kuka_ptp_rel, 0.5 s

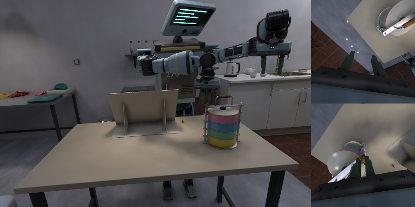R joints 98 -1 -83 65 -96 95 96, 506 48 1044, 0 0 -100, -50 -86 0, 13. L joints 112 34 -81 63 87 -115 -24, 556 322 1190, -8 12 -99, -79 -61 -1, 50. Torso joints 502. Base. Camera 1266 -240 1287, -96 4 -29, 6 100 -5

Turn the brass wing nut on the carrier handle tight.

R: PTP_REL {A1 0.06, A2 -0.30, A3 -0.07, A4 -0.63, A5 0.21, A6 0.22, A7 -0.34}
R: GRIP(41.9)
L: PTP_REL {A1 -0.01, A2 -0.03, A3 -0.01, A4 -0.08, A5 -0.02, A6 0.01, A7 -0.06}
